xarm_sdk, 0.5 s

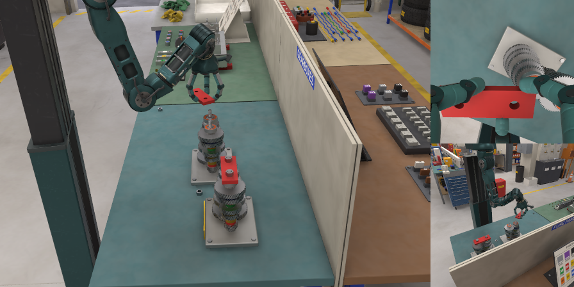R 383 144 248, 0 1 -100, -19 -98 -1, 54, tips 0 -33 151, 28 16 151, -34 20 152. Base. Camera 201 -1336 914, 12 86 -50, 99 -16 -4
arm.set_servo_cartesian([382.7, 144.5, 247.9, -179.6, 0.2, -11.1])
arm.set_gripper_position(309)
arm.move_thumb(0.0, -33.0, 151.2)
arm.move_index(28.5, 16.4, 150.8)
arm.move_middle(-34.2, 19.7, 152.2)
base.move(0.0, 0.0, 0.0)

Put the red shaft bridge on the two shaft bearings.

arm.set_servo_cartesian([388.7, 37.1, 251.2, -180.4, 0.7, -36.1])
arm.set_gripper_position(224)
arm.move_thumb(0.0, -28.2, 149.8)
arm.move_index(21.8, 12.4, 148.7)
arm.move_middle(-21.8, 12.5, 148.7)
base.move(0.1, 0.0, 0.0)
